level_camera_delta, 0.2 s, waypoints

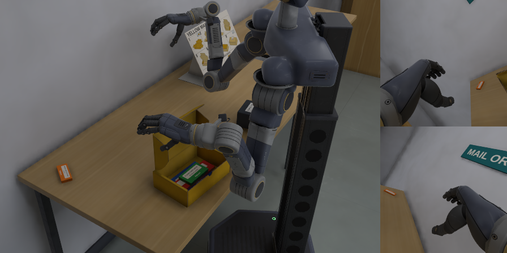R -107 680 1641, -58 78 -22, -74 -62 -26, 83, tips 15 -2 124, 21 96 126, 4 96 125, -12 97 122, -27 93 108. L -100 713 984, -66 71 25, 66 71 -25, 68, tips 15 -5 124, 21 -88 125, 4 -88 125, -13 -88 122, -28 -91 109. Base. Camera 1040, 0 57 82, 100 -1 0

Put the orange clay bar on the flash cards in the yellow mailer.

R500500500499500501501t500500500i500500500m500500500r500500500l499504498 L500500500500500500501t500501500i500500500m500500500r500500500l500500500 B542542499
